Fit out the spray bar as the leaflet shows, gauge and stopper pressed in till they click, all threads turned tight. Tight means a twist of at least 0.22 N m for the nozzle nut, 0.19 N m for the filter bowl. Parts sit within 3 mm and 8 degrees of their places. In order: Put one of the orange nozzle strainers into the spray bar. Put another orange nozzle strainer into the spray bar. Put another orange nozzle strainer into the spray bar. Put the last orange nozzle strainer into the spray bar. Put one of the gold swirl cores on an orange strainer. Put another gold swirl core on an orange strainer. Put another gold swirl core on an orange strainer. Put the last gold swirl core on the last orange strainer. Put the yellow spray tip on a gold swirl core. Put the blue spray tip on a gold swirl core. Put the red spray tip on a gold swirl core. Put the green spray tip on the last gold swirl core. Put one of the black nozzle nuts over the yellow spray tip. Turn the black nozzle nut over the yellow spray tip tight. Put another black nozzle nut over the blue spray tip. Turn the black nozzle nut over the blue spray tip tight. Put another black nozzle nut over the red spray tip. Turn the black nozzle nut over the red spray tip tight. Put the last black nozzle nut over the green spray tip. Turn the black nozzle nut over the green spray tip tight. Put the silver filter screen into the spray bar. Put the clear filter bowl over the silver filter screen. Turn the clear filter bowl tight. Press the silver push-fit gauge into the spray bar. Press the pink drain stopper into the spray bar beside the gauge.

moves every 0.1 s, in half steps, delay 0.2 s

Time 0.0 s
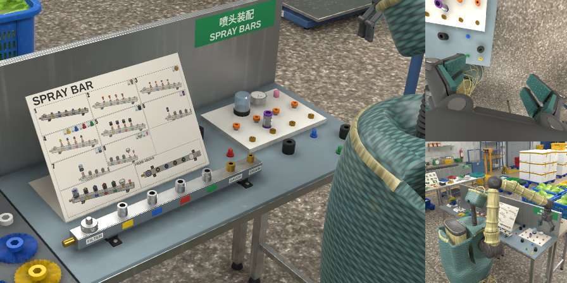C533 R621690690500600499587501549112e615582581

hold
B498500505
B492500519
R498500499 B484499538
R495498496 B477499553
B473499561
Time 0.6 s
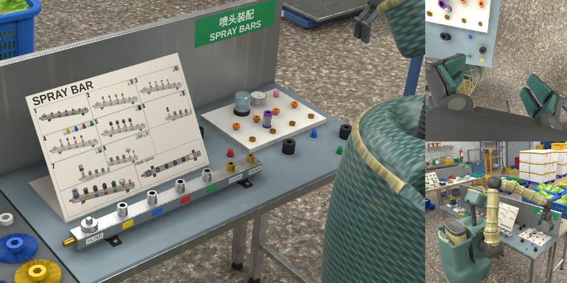C533 R616691689500600499585501553112e614581580

B472498563
B474499560
B479499547
B485499532
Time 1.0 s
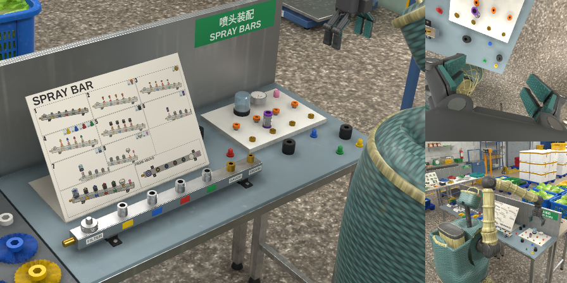C533 R592691677500600499574501567112e610582570

R501500502 B493500514
R504500502
hold
hold
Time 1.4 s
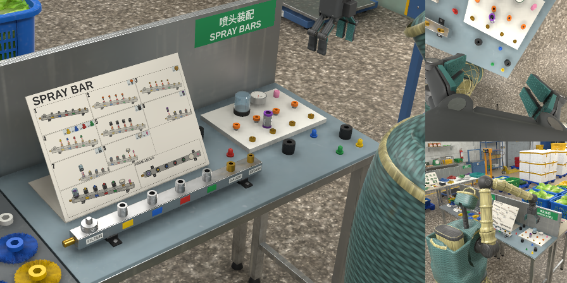C533 R583690670500600500569500573112e609582564

hold
hold
hold
E498501
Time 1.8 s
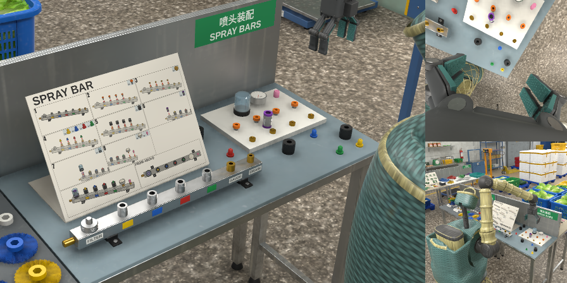C533 R584690670500600499569501573112e610581564

E484507
E461516
E444523
E446522
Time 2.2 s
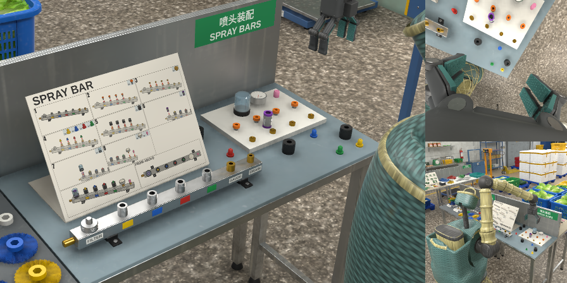C533 R584690670500600499569501573112e610581564

hold
hold
hold
hold
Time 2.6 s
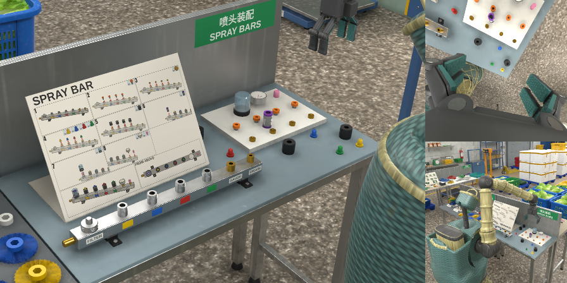C533 R584690670500600499569501573112e610581564

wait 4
R499502499
R494508498497500497500e501500511
R491518495494498495500e501500520
R487526494493496493500e502500528
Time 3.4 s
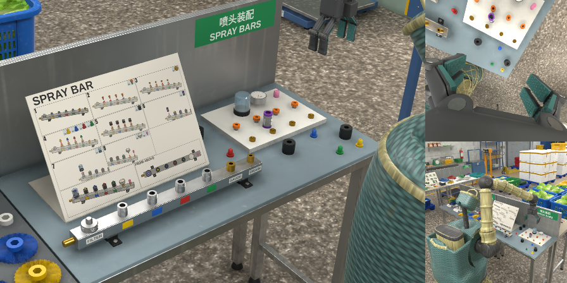C533 R584691670500600499569501573112e610581564

R483532493493496493500e501502535
R478536489490496491500e501502544
R475542486488496489500e503504554
R472548486488496487500e504506559
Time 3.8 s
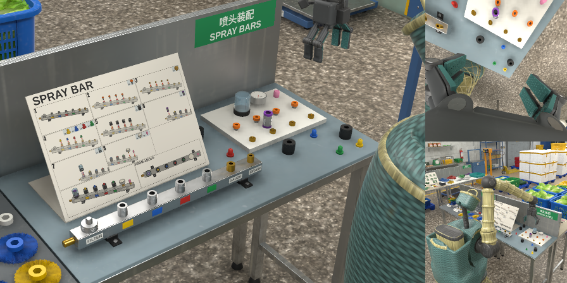C533 R581697669505600493567501574112e610582570

R469552483488494487500e505508566
R468554479488494487500e506510575
R465554479488492487500e508512579
R463554478488492487500e508518585
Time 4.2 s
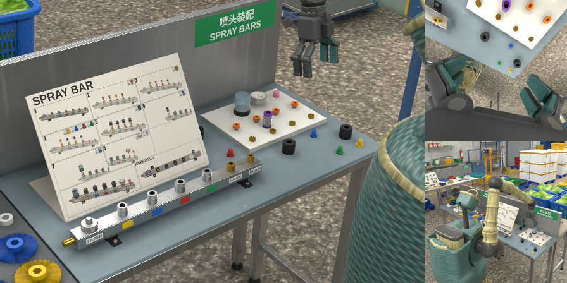C533 R575707665516598485564502577112e610583583

R462552477489492488500e511522590
R459550477492490488500e514526593
R458548478494490489500e514532595
R456546480495492490500e516536597
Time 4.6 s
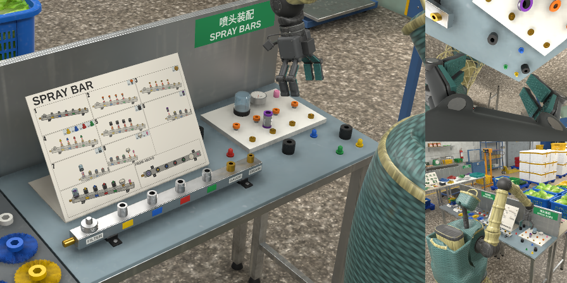C533 R567719661527594478560501580112e612587600

R455540481497492495500e519540597
R454534483500492497500e521544596
R451530486501494499500e524550596
R450524493504496501500e527554593
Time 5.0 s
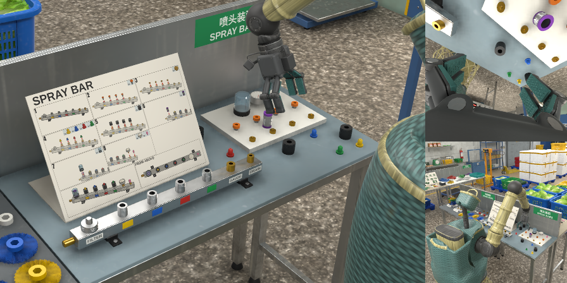C533 R557728657535591478554500584112e614594620

R452518497504498504500e530556590
R452510500506502508500e531556586
R452504506508504509500e535558582
R453500511509506511500e536562577
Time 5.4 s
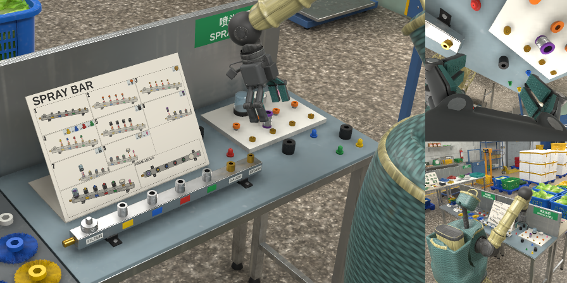C533 R546733655535592482552497586112e619606640

R456496517511508512500e537562570
R459492522511510515500e538560566
R463488526509512516500e539558559
R468484530509514516500e539558553
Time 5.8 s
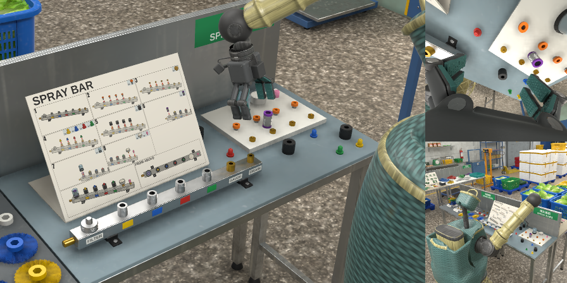C533 R536732659527596488556495583112e626618656

R474482533511514515500e538556547
R478480534509514514500e535550542
R479480535508516515500e533548538
R484480536506516514500e532542531
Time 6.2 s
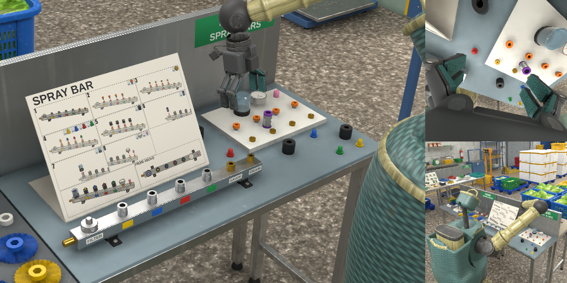C533 R530729665515599493565495576112e634631668

R489482533506516511500e528538525
R492482530506514511500e527532521
R493486526506512508500e522526517
R497488521505510507500e518520513
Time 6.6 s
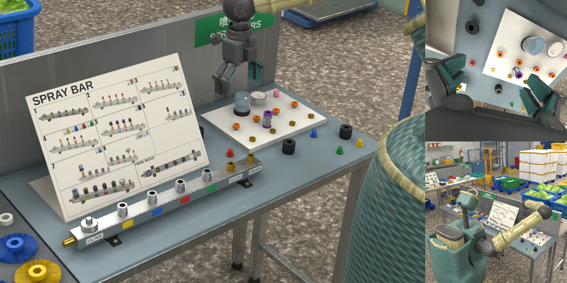C533 R527725673505600497574498568112e640640675

R497492516503506505500e513516509
R498494511502504504500e510510506
R499496504e506504502
R500498500e503500500
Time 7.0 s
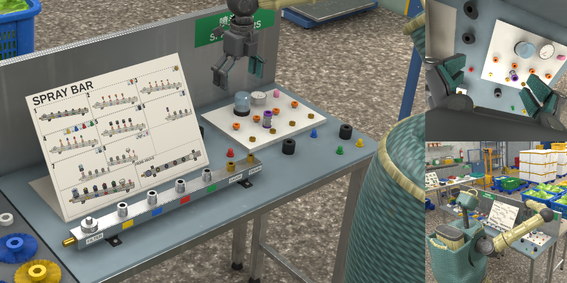C533 R526723678500600500578500563112e644645678

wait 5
R500498497
hold
hold
hold
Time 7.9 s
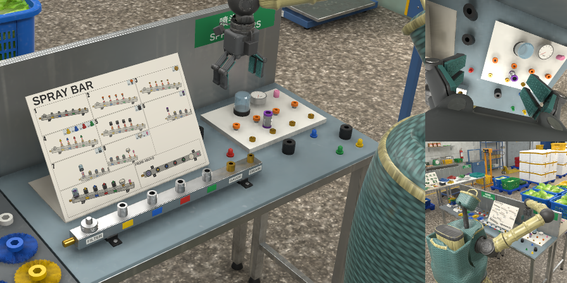C533 R526722678500600500578500562112e645645678

R499500499e500512506
Re504534517
Re506550524
Re504554525
Re501552523
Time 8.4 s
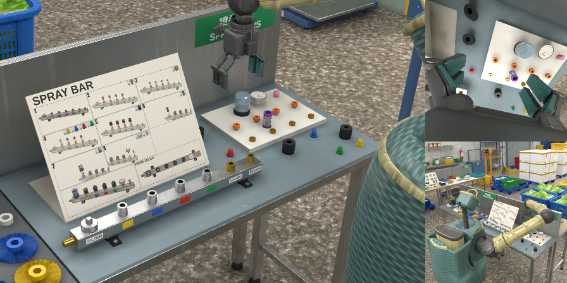C533 R526722678500600500578500562112e645648679

Re503552521
Re501554520
Re500552518
Re495554517
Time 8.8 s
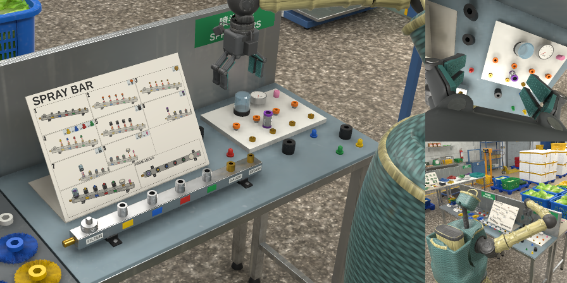C533 R526722678500600500578500562112e646659684

Re497554516
Re494550513
Re492550512
Re492554512
